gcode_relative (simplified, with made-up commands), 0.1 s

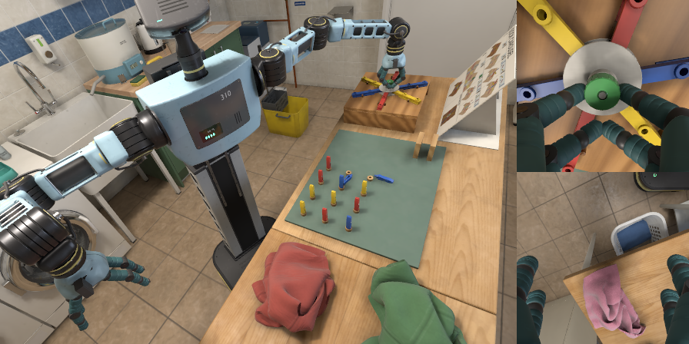R 361 -439 258, 0 0 -100, 0 100 0, 112, tips 19 -66 131, 19 66 131, -19 66 131, -19 -66 131. L 163 756 125, 0 0 -100, 74 68 0, 23, tips 19 19 130, 19 -21 130, -19 -6 126, -19 6 126. Base. Camera 802 -257 776, -66 32 -68, 58 79 -19

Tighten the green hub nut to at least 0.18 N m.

T2 G91 G1 X-4.4 Y-1.0 Z0.0 A0.0 B0.0 C-12.0 S8.2
